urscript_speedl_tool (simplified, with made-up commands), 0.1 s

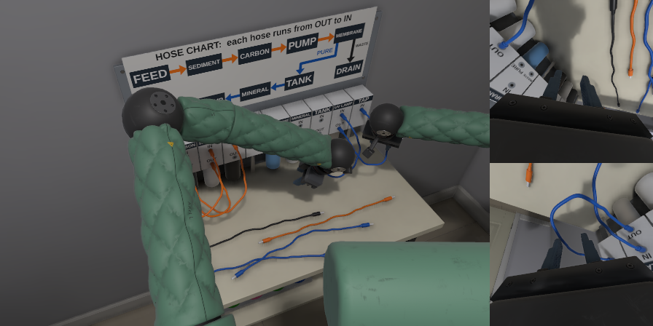R 417 849 912, 23 86 45, -89 0 46, 37. L 146 878 806, -38 83 42, -32 30 -90, 37. Camera 1827, -2 71 70, 100 3 0

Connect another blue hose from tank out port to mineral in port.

right: speedl(in_tool([0.159, -0.043, 0.021, 0.31, -0.02, 0.59]), a=5)
right: rq_move(170)
left: speedl(in_tool([-0.058, 0.208, 0.063, -0.50, -0.19, -0.50]), a=5)
left: rq_move(170)
